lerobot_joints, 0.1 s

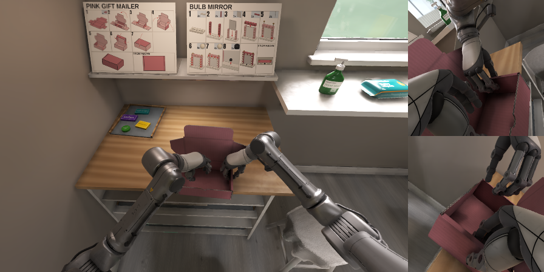R joints 28 25 -31 96 66 -81 -49, 573 -105 811, -1 0 -100, -2 100 0, 6, tips 18 45 134, 25 68 135, 6 67 134, -11 65 131. L joints 12 14 -31 121 25 -75 -8, 532 36 878, 14 -11 -98, -60 78 -17, 44, tips 14 -21 134, 25 -81 136, 6 -80 135, -11 -81 132. Torso joints 791. Base. Head 2 45. Camera 136 4 1492, 71 3 -71, 4 -100 0
{"right_j1.pos": 28.4, "right_j2.pos": 25.3, "right_j3.pos": -30.7, "right_j4.pos": 96.1, "right_j5.pos": 65.6, "right_j6.pos": -81.2, "right_j7.pos": -49.1, "right_grip.pos": 6, "right_thumb_x.pos": 17.6, "right_thumb_y.pos": 44.7, "right_thumb_z.pos": 134.2, "right_index_x.pos": 25.2, "right_index_y.pos": 67.9, "right_index_z.pos": 134.5, "right_middle_x.pos": 6.4, "right_middle_y.pos": 66.9, "right_middle_z.pos": 134.2, "right_ring_x.pos": -11.1, "right_ring_y.pos": 65.5, "right_ring_z.pos": 130.7, "left_j1.pos": 12.3, "left_j2.pos": 13.6, "left_j3.pos": -31.5, "left_j4.pos": 120.6, "left_j5.pos": 24.8, "left_j6.pos": -74.7, "left_j7.pos": -8.0, "left_grip.pos": 42, "left_thumb_x.pos": 13.6, "left_thumb_y.pos": -20.7, "left_thumb_z.pos": 134.4, "left_index_x.pos": 24.9, "left_index_y.pos": -80.6, "left_index_z.pos": 135.8, "left_middle_x.pos": 6.0, "left_middle_y.pos": -80.3, "left_middle_z.pos": 135.4, "left_ring_x.pos": -11.4, "left_ring_y.pos": -81.2, "left_ring_z.pos": 131.6, "t1.pos": 790.5, "forward.pos": 0.0, "left.pos": 0.0, "turn_left.pos": 0.0, "pan.pos": 2.3, "tilt.pos": 44.7}

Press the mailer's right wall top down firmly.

{"right_j1.pos": 28.4, "right_j2.pos": 25.2, "right_j3.pos": -30.7, "right_j4.pos": 96.0, "right_j5.pos": 65.5, "right_j6.pos": -81.1, "right_j7.pos": -49.1, "right_grip.pos": 0, "right_thumb_x.pos": 14.7, "right_thumb_y.pos": 51.0, "right_thumb_z.pos": 131.9, "right_index_x.pos": 24.9, "right_index_y.pos": 65.8, "right_index_z.pos": 134.0, "right_middle_x.pos": 6.4, "right_middle_y.pos": 65.3, "right_middle_z.pos": 133.5, "right_ring_x.pos": -11.0, "right_ring_y.pos": 64.0, "right_ring_z.pos": 131.1, "left_j1.pos": 2.9, "left_j2.pos": 11.1, "left_j3.pos": -35.6, "left_j4.pos": 124.1, "left_j5.pos": 5.8, "left_j6.pos": -64.7, "left_j7.pos": 3.1, "left_grip.pos": 41, "left_thumb_x.pos": 14.0, "left_thumb_y.pos": -20.7, "left_thumb_z.pos": 134.5, "left_index_x.pos": 25.1, "left_index_y.pos": -81.2, "left_index_z.pos": 136.2, "left_middle_x.pos": 6.0, "left_middle_y.pos": -80.3, "left_middle_z.pos": 135.4, "left_ring_x.pos": -11.3, "left_ring_y.pos": -80.7, "left_ring_z.pos": 131.4, "t1.pos": 790.0, "forward.pos": 0.0, "left.pos": 0.0, "turn_left.pos": 0.0, "pan.pos": 2.3, "tilt.pos": 44.7}
